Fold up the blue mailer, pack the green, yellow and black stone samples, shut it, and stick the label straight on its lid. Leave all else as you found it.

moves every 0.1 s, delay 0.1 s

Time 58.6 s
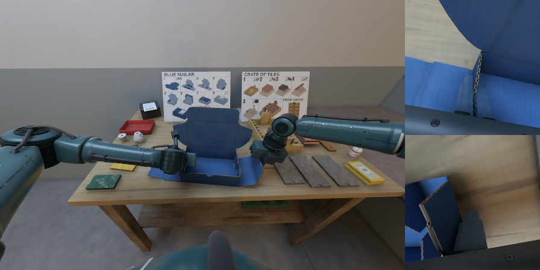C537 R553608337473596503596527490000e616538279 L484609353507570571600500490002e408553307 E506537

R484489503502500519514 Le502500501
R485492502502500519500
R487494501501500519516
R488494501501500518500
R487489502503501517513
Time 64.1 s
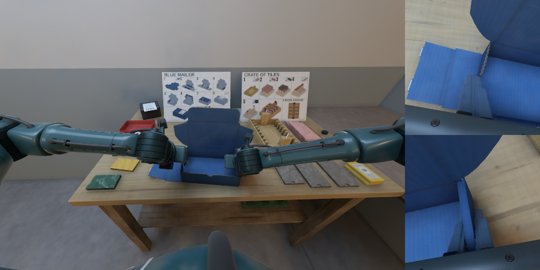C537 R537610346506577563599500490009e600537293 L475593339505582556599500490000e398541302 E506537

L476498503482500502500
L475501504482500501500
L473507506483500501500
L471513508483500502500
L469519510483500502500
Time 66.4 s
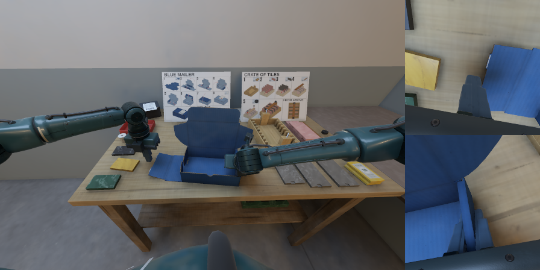C537 R537610346506577563599500490009e600537293 L447608346500600500600500490000e392544297 E506537

L502515500499500496500
L505510500499500492500
L508502500499500487500
L508496500499500484500
L509490500499500483500
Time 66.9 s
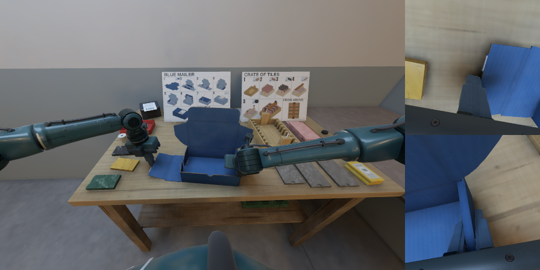C537 R537610346506577563599500490009e600537293 L450611346519598498598481490000e389547293 E506537

L512487499498500482500
L515487499498500482500
L518488499498500485500
L520490499499500490500
L521495498500500495500e503498504
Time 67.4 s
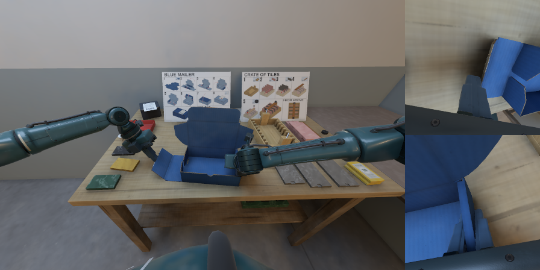C537 R537610346506577563599500490009e600537293 L457604345545589495589454492000e386549290 E506537

L520501498
L513508499500500501500
L507514500500500504500
L504517499500500511500
L502517500501500517500
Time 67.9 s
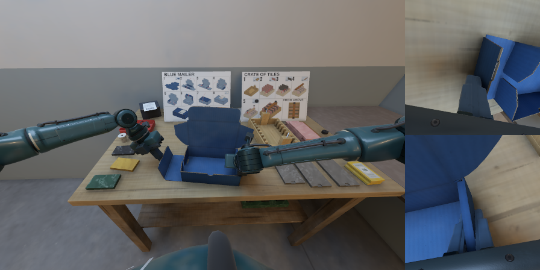C537 R537610346506577563599500490009e600537293 L463607345539592496592461492000e390549294 E506537

L501516500502501519500
L499513500502501519500
L499509500501500519500
L500506501501500518500
L502503501501500512500
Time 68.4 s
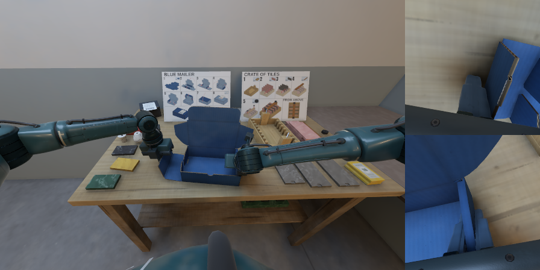C537 R537610346506577563599500490009e600537293 L463613345506600498599494490000e400547302 E506537

L504501500501500506500
L504499500500500500500
L505496500500500495500
L506492500499500489500e489498492
L508489500498500484500
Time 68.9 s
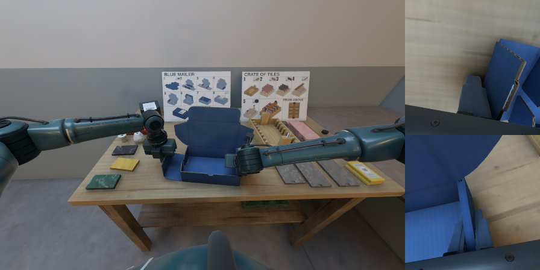C537 R537610346506577563599500490009e600537293 L465611344513599498599487491000e399546302 E506537

L509487500498500481500
L511487500498500480500
L514488499499500480500
L515490499499500481514
L514492499498500481500
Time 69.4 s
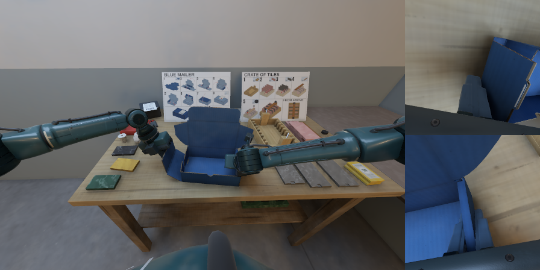C537 R537610346506577563599500490009e600537293 L471605344545589496589455491000e392550296 E506537

L512494499498500482518
L512493499498500482500
L512490500499499482515
L509487502504494487500
R499504500501500499500 L507487504510489492518
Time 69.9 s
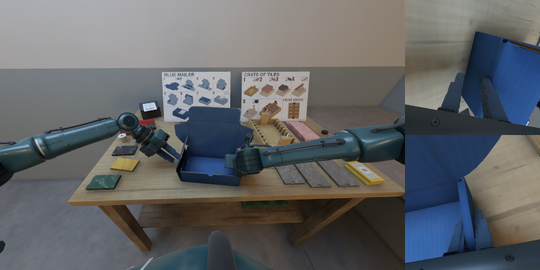C537 R537610346507577563599500489009e600537293 L477600344570571498571430494030e388555290 E506537

L508491505512487496500e488494487
L509495505512488499500e493492493
L510497505512489505500
L510499504511491510496
L511503503510493513500
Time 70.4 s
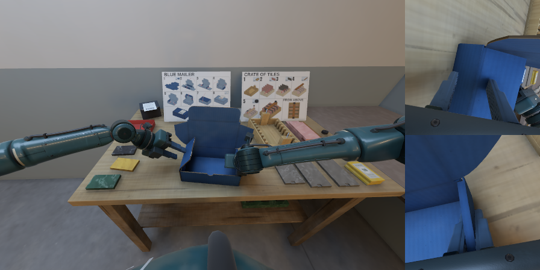C537 R537610346507577563599500489009e600537293 L482596346565571529575434493041e385550288 E506537

L510507503509494516496
L510510504509495517500
L509514505509496517500
L507516505509496517500
L503516505509496517500
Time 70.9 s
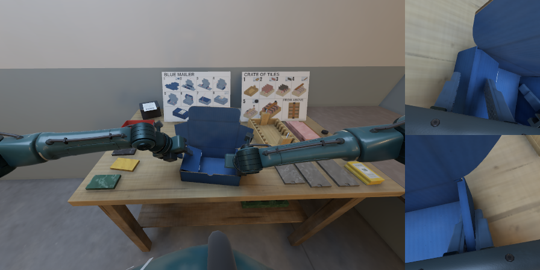C537 R537610347507577563599500489009e599537293 L487601348538579548592461491038e395550298 E506537

L501515504509497517500
L500514504509498517496
L499512504508499517500e524499516
L498508503507499516490
L496503503505499512500
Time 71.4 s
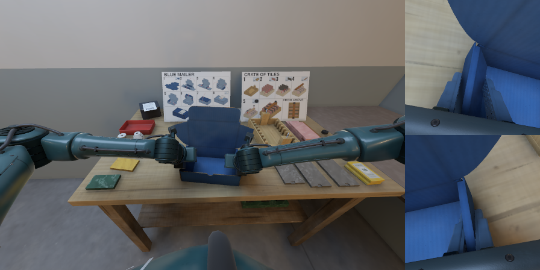C537 R537610347507577563599500489009e599537293 L487606349512577562599493490026e407551307 E506537

L496501502502500507490
L495499502500500504490
L494498502499500502490
L494499502499499502490
L496499502500499502490
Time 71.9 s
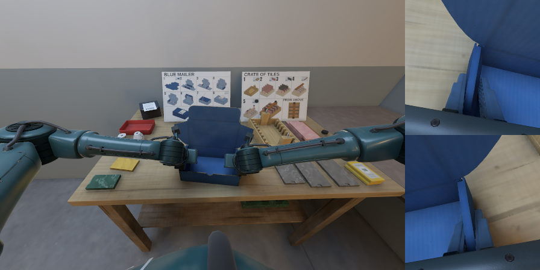C537 R537610347506577563599501489009e599537293 L485606350508577563599498490018e408550307 E506537

L497499502500500502491
L498500501500500501492
L499500501500499501494
L500499501500500501495
L501500501500500500495
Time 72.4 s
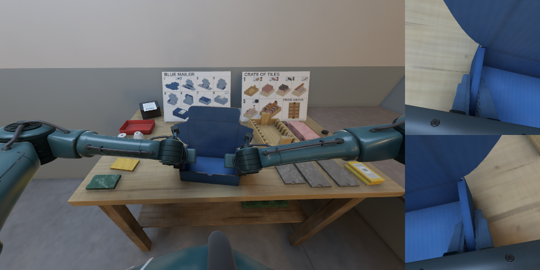C537 R537610347507577563599500489009e599537293 L485605350507577563599500490009e408550307 E506537

hold
L500501500500499500506
L500503500
L500507500
L501512500
L501517500500500500500
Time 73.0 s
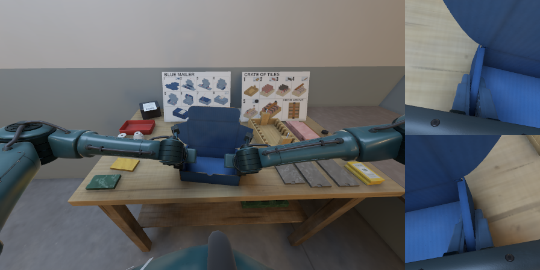C537 R537610347507577563599500489009e599537293 L485606350506577564600500490009e408550308 E506537

L500521500499500500506
L500523500
L500521500
L500518500
L500518499
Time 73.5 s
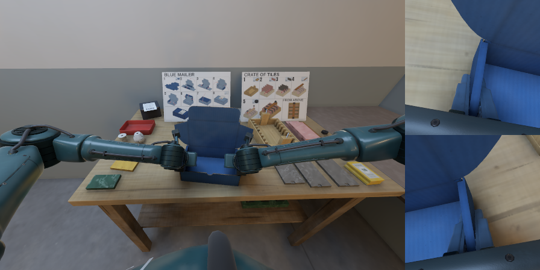C537 R537610347507577563599500489009e599537294 L485610350507577564599500490010e408553308 E506537

L500519499
hold
hold
L500518500
hold
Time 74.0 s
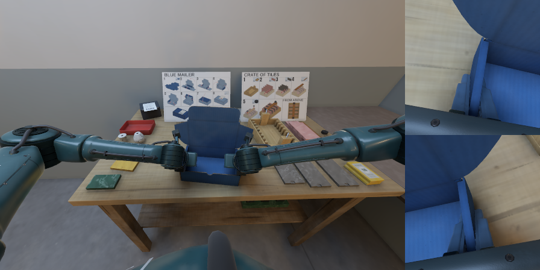C537 R537610347507577563599500489009e599537294 L485610350506577563600500490010e409553308 E506537

hold
R501502500501499499511 L500508500500500500511e502499501
R501498500 L500498499
R501492498498499500500 L500489498498500500500
R500484495494499501500 L500481495495500500500
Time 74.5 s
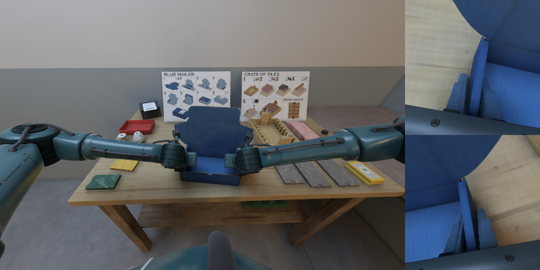C537 R537609346507578563599499489020e600536292 L485609349506578562600500490021e408550307 E506537

R499471490489500501500 L499471490490500501500
R499463486485500501510e504471492 L497463486486500501540
R500462486484499503500 L491465485485504502540
R502466488483499506500 L484475487487508504540
R505474491484499508500 L477488490491512504536
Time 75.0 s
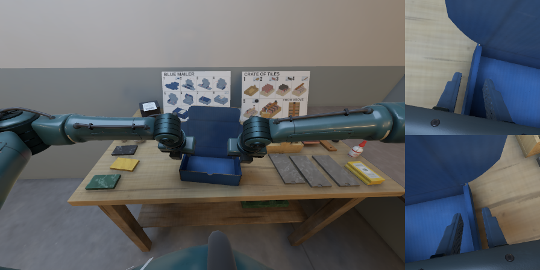C537 R537592340503590543600502490030e604524287 L482592343506590543599501486043e404540306 E506537

R508480494485498510500 L472498492495516504500
R508482496486498511500 L470502493496517504500
R508483496486499511500 L470502493496517504500e476496478
R509483495486499511500 L470502493496517504500
R509482496486498511500 L470502493496517504500
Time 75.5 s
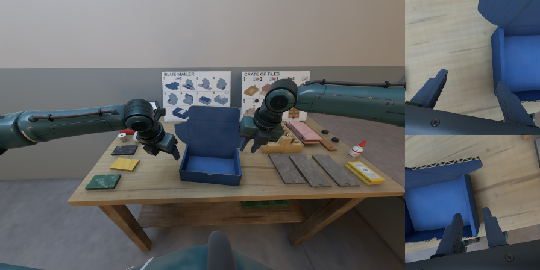C537 R542580337483597517598519491030e611525281 L466591339510594532590505456074e390538294 E506537

R508482497486498511500 L470503492496517505500
R508483498486500511500e503502498 L469503493496517505500
R507484500487501512500 L469502493496516504500
R506484502487502512500 L469502493496516504500
R506486502487502511500 L470503492496517504500
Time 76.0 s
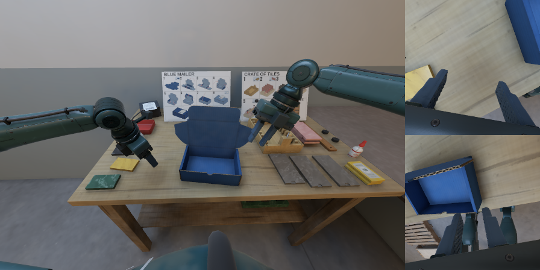C537 R546570336461592492591538485030e613528281 L449592335511597521571507430074e380540281 E506537

R506486503487502511500 L470503493496517505500
R506485503487503511500 L469502493496517505500
R506486503487503510500 L469502493496517504500
R504489503490502508500 L469502493497517504500
R502493502494501505500 L469502493497517504500
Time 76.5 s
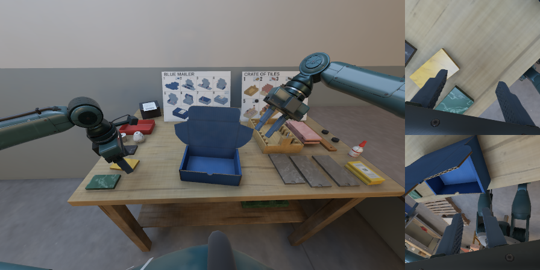C537 R550562337442577474581550470030e610531284 L432594331509599511544506410074e374541271 E506537

L469502492496517504500
R501499500499500501500 L469502492496517505500
L469502493496517505500
L471501494496516504500
L477501495497512503500
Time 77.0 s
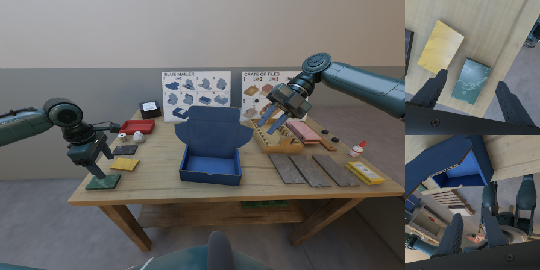C537 R550561338439574471579552468030e610532284 L415594327503600502512501401074e371542263 E506537

L485501496498508502500
L493501498
L498500500500501501500
hold
hold
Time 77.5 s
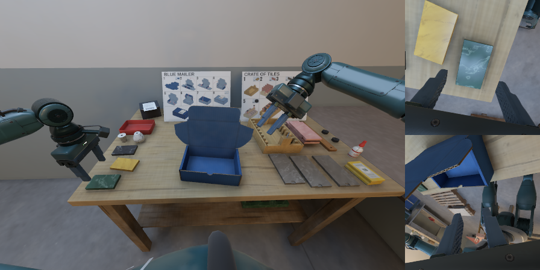C537 R550561338439574471579552468030e610532284 L410595325500600499502499400074e371542262 E506537

L500510499
L500522499
L500533499
L500539499
L500533498
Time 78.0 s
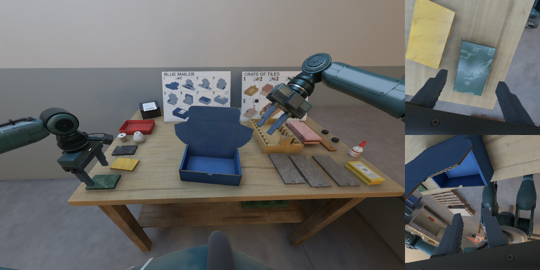C537 R550561338439574471579552468030e610532284 L410606325500600499502499400074e371544262 E506537

L500520499
L500509500
hold
hold
L500500500500499500482
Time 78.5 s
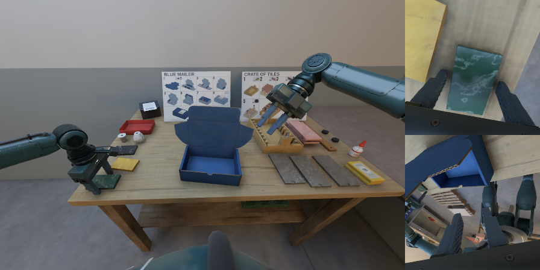C537 R550561338439574471579552468030e610532284 L410613325500600499502499400074e371544263 E506537

hold
L500501500
hold
L500501500500500500490
L500501500500500500490
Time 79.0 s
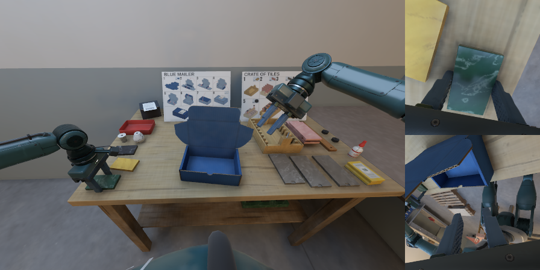C537 R550561338439574471579552468030e610532284 L410613325500600499503499400058e371544263 E506537

L500500500500500500490
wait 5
L500500499
hold
hold
hold
L500491500
L500479500
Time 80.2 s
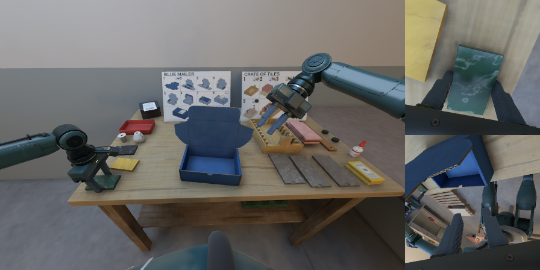C537 R550561338439574471579552468030e610532284 L410613324500600499503499400058e371544262 E506537

L500464500
L503454501500499500500
Re500501500 L517460503500493500500e503490511
L532473505499487500500
L540486507500484500500
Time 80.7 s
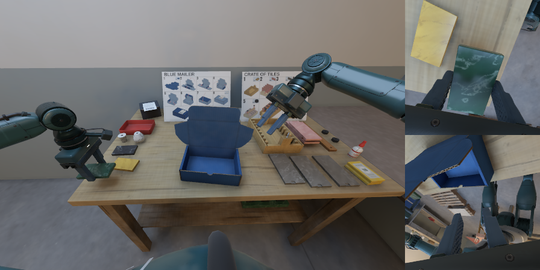C537 R550561338439574471579552468030e610532284 L415594325500600500510500401058e372541266 E506537

L544496507500483500500
L545500508500482500500
L545500508500481500500
L545499508500481499500e521495533
L545499508500482499500e524494533
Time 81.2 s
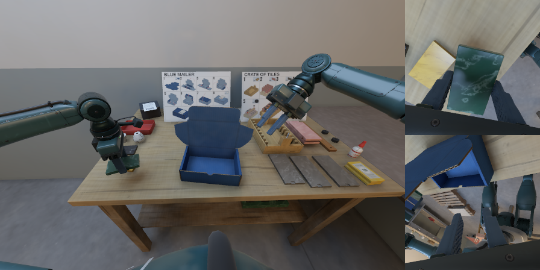C537 R550561338440574471579552468030e610532284 L439592329500600499543499410058e382539285 E506537

L545499507500482500500e526495532
Re500496499 L545500507500482500500e529497531
L545500508500481500500e530496529
L545499507500481499500
L545499507501482500500
